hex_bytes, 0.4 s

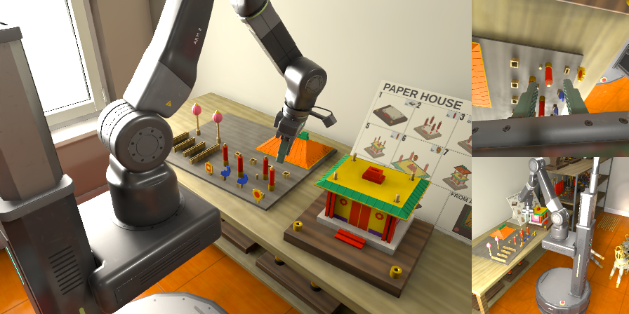R 116 511 858, -19 98 8, -42 -1 -91, 38. Base. Camera 651, -1 52 86, 100 2 0

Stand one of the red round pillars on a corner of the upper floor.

77A7D593480F7D27D1A88800800800
